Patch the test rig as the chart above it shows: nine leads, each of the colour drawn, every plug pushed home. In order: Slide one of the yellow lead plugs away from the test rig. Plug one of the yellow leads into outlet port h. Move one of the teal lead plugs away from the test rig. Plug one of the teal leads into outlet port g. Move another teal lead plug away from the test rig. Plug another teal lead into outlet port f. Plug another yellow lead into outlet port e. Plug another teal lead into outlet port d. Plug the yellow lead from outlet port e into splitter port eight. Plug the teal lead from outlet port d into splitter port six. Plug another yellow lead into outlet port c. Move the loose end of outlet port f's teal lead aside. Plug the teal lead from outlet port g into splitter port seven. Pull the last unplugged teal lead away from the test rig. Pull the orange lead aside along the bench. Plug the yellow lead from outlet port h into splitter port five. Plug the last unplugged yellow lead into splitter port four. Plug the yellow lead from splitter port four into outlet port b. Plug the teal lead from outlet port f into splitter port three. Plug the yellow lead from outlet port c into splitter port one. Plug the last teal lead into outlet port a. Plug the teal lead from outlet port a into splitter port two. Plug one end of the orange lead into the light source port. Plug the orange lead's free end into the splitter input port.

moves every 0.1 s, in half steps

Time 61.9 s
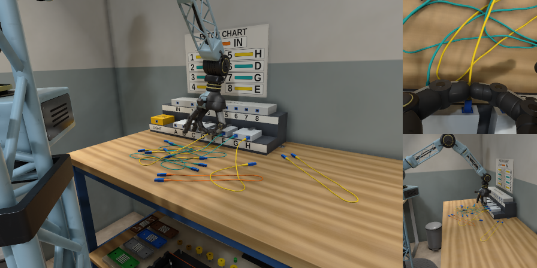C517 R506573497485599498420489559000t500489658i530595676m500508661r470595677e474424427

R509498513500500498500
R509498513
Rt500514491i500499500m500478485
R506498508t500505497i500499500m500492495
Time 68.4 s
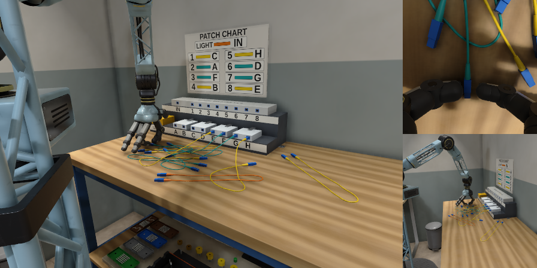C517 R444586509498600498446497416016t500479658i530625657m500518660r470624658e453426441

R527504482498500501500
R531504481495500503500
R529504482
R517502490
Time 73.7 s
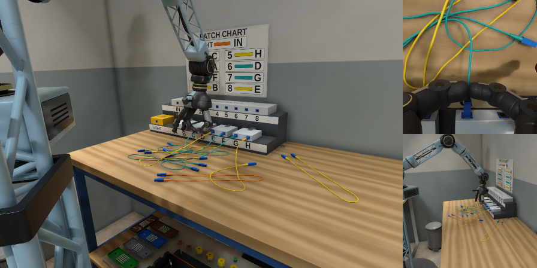C517 R493573505487599496422493563000t500488658i530596675m500507661r470597675e465424434

R514498520502496500500
R514498518
hold
R509498513500498498500
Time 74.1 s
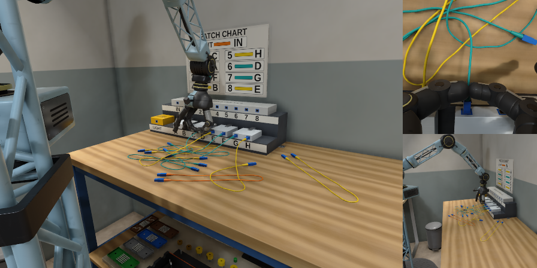C517 R494573506487599496421492561000t500487658i530595676m500507661r470594676e466425434

hold
hold
R506498508t500509494m500485490
R503498503t500499500m500499500
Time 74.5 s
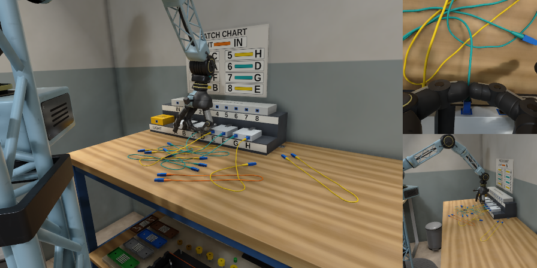C517 R494573506488599496421493561000t500487658i530595676m500507661r470595676e465425434

R500500502m500501500
R498496500m500501500
R495480495
R493462488500502500500t500499500i500502499m500501500r500502499
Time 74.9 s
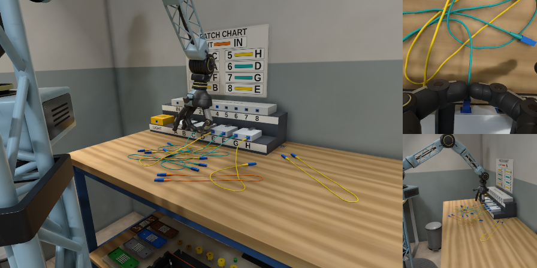C517 R493571505488599496421493561000t500486659i530595676m500508661r470595676e465423434

R494458482500506500500t500496500i500504498m500504500r500504498
R498472473500512498500t500493499i500514492m500509499r500516492
R503490447501526496500t500492499i500517491m500510499r500520489
R506502417500542492500t500495499i500521487r500516490e478450474
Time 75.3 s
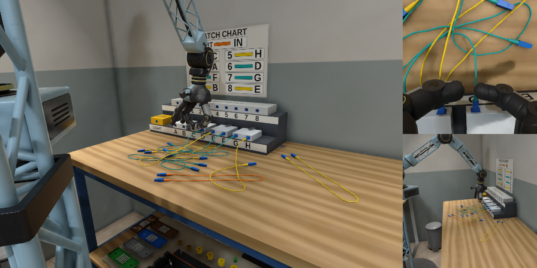C517 R493566497490599498430494571013t500480658i530610668m500517660r470611667e463415429

R510506391500556490500t500498500i500515489r500514490e470446472
R513510380499564489500i500511492m500501500r500510492
R513516380497564489500i500506495r500508494
R512522394497556489500
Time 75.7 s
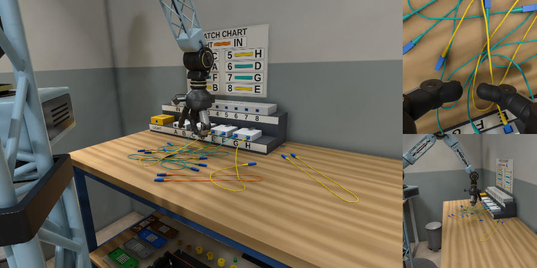C517 R496569474497600501467498594017t500479658i530623658m500519660r470624658e457405423

R506528425496540493500i500501499r500502498
R503528455497524495500i500501499
R503518480
Rr500504496
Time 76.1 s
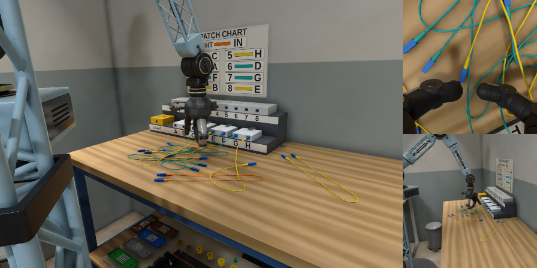C517 R497573465500600500481500598017t500479658i530624657m500519660r470621661e456405424

Rr500505496
hold
hold
Rr500501499
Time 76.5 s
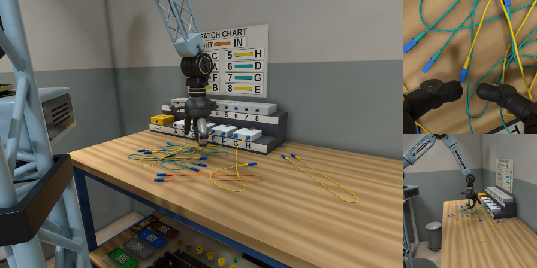C517 R497573465500600500481500598017t500479658i530625657m500519660r470625656e456405424

R492508498502502500500
R481524495506502501500
R473542491508502502500
R474552489506500501500
